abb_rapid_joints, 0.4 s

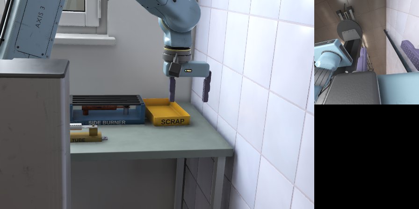R joints 46 12 -16 112 -14 66 -82, 264 -356 273, 0 0 -100, 0 -100 0, 72. Torso joints 492. Base. Camera -672 -163 527, 95 -15 -28, -15 -99 5
MoveAbsJ [46.3,12.1,-16.1,112.1,-13.9,65.9,-82.4], vmax, fine, tool0;
g_MoveTo 72.0;
Set_torso [492.3];
Set_base [0.0,0.0,0.0];

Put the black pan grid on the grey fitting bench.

MoveAbsJ [46.4,12.1,-16.2,112.2,-13.9,66.0,-82.5], vmax, fine, tool0;
Set_base [90.9,3.5,-7.2];
